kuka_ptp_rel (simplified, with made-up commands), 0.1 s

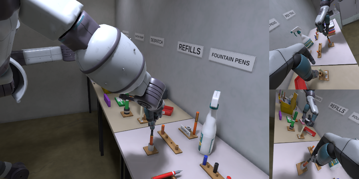R joints 33 132 -43 108 21 27 84, 551 -625 145, 13 6 -99, 92 35 14, 0, tips 21 48 153, 25 68 155, 9 55 79. L joints 124 -7 -86 65 101 -59 -16, 704 -412 170, 1 0 -100, -6 100 0, 14, tips 21 -34 153, 23 -82 155, 9 -54 93. Torso joints 383. Camera 26 -1035 559, 66 66 -36, 72 -69 3

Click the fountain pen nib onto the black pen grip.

R: PTP_REL {A1 -0.04, A2 -0.28, A3 0.04, A4 -0.10, A5 -0.17, A6 -0.14, A7 -0.32}
